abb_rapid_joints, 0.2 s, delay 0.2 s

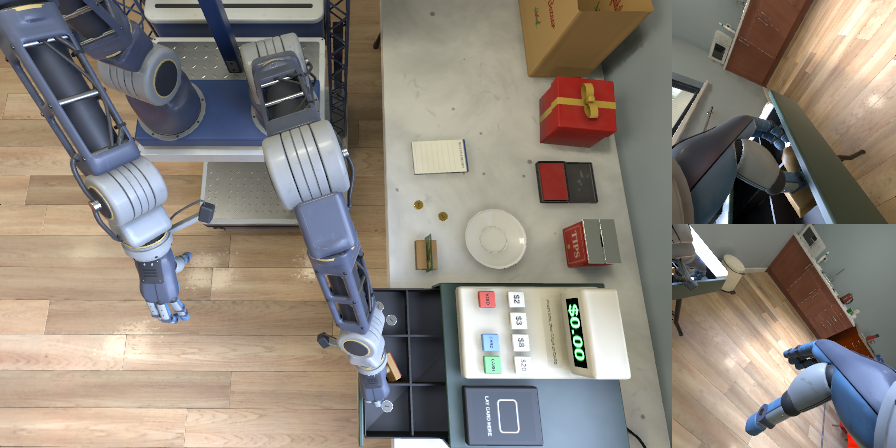R joints 22 6 45 120 -40 27 54, 633 2 299, 0 0 -100, 100 0 0, 81, tips 13 -10 103, 18 89 104, 3 90 105, -11 90 102. L joints 16 50 -4 91 60 1 -73, 807 335 68, -2 17 -98, -99 -12 0, 44, tips 13 -11 104, 20 -67 105, 5 -67 105, -8 -34 55. Torso joints 477. Camera 694 261 974, -24 -1 -97, 0 100 -1
T_ROB_R: MoveAbsJ [21.7,5.5,45.1,119.6,-40.1,26.8,53.6], vmax, fine, tool0;
T_ROB_R: g_MoveTo 80.6;
T_ROB_R: Set_thumb [12.5,-10.3,103.3];
T_ROB_R: Set_index [17.8,89.0,104.3];
T_ROB_R: Set_middle [3.3,89.6,105.3];
T_ROB_R: Set_ring [-10.6,89.9,102.2];
T_ROB_L: MoveAbsJ [15.7,50.0,-3.9,91.0,60.2,1.4,-73.3], vmax, fine, tool0;
T_ROB_L: g_MoveTo 43.6;
T_ROB_L: Set_thumb [12.5,-11.2,104.4];
T_ROB_L: Set_index [20.0,-67.4,105.2];
T_ROB_L: Set_middle [5.0,-67.3,104.8];
T_ROB_L: Set_ring [-8.5,-34.0,55.5];
Set_torso [477.2];

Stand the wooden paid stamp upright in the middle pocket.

T_ROB_L: MoveAbsJ [16.2,50.3,-3.3,90.9,60.0,1.1,-73.5], vmax, fine, tool0;
T_ROB_L: g_MoveTo 15.3;
T_ROB_L: Set_thumb [12.6,-26.4,104.5];
T_ROB_L: Set_index [20.0,-51.5,105.3];
T_ROB_L: Set_middle [5.0,-52.9,104.8];
T_ROB_L: Set_ring [-8.5,-34.2,55.1];
